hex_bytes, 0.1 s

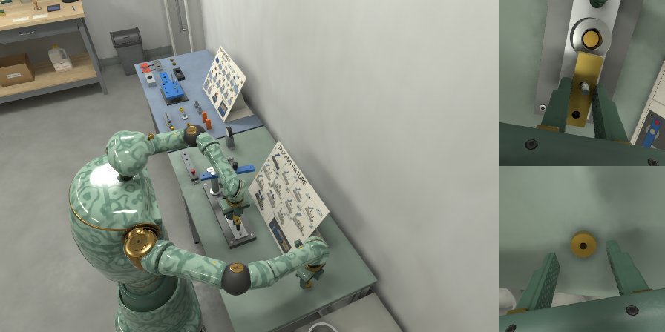R 200 1205 584, -1 100 0, 73 1 68, 52. L -77 1148 841, -4 99 14, 92 -1 39, 24. Base. Camera 1252, -1 71 70, 100 2 0

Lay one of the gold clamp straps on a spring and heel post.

800800800800800800878800800800800800800FFF800800800
